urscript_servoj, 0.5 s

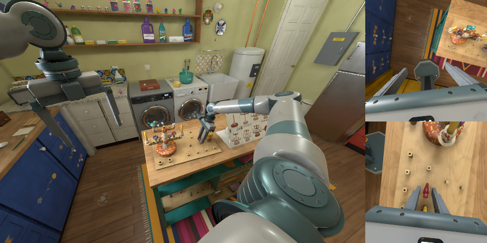R joints 92 83 -115 91 -77 59 118, 494 -593 53, 10 22 -97, 91 -42 0, 38. L joints 113 8 -84 91 -66 99 -94, 519 -63 430, 0 0 -100, 0 -100 0, 128. Torso joints 798. Camera 119 -63 679, 59 -55 -59, -68 -73 0
servoj([1.6047, 1.4450, -2.0137, 1.5967, -1.3451, 1.0343, 2.0537]) # right
rq_move(180) # right
servoj([1.9801, 0.1434, -1.4597, 1.5921, -1.1595, 1.7207, -1.6380]) # left
rq_move(0) # left
set_torso([0.798])

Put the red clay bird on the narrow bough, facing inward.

servoj([1.6028, 1.4426, -2.0131, 1.5913, -1.3400, 1.0363, 2.0405]) # right
rq_move(200) # right
